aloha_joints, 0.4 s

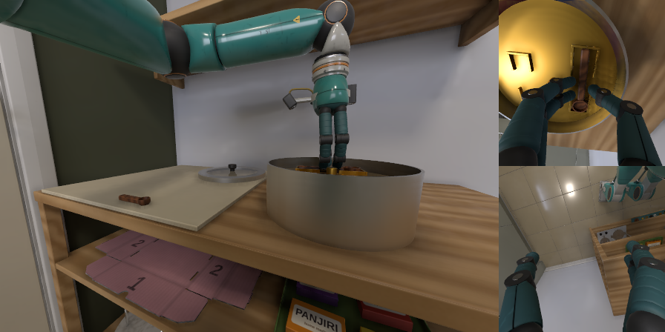R joints 128 128 -57 135 133 -111 -44, 247 -363 221, 0 1 -100, 0 100 1, 126, tips 0 -75 146, 12 74 147, -12 74 147. L joints 118 59 -73 100 -79 91 87, 516 106 83, 1 -5 -100, 95 32 -1, 18, tips 0 18 146, 12 -17 147, -12 -17 146. Torso joints 360. Base. Head 34 9. Camera 169 52 121, 82 56 -15, 57 -83 0
[2.065, 1.036, -1.268, 1.747, -1.386, 1.581, 1.510, 0.14, 0.000, 0.018, 0.146, 0.012, -0.017, 0.147, -0.012, -0.017, 0.146, 2.236, 2.239, -0.992, 2.357, 2.330, -1.940, -0.773, 1.00, 0.000, -0.075, 0.146, 0.012, 0.074, 0.147, -0.012, 0.074, 0.147, 0.360, 0.000, 0.000, 0.000, 0.601, 0.150]

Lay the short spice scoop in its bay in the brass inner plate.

[2.072, 1.036, -1.263, 1.744, -1.380, 1.589, 1.509, 0.14, 0.000, 0.018, 0.146, 0.012, -0.016, 0.147, -0.012, -0.017, 0.146, 2.236, 2.238, -0.992, 2.357, 2.330, -1.940, -0.773, 1.00, 0.000, -0.075, 0.146, 0.012, 0.074, 0.147, -0.012, 0.074, 0.147, 0.360, 0.000, 0.000, 0.000, 0.600, 0.150]
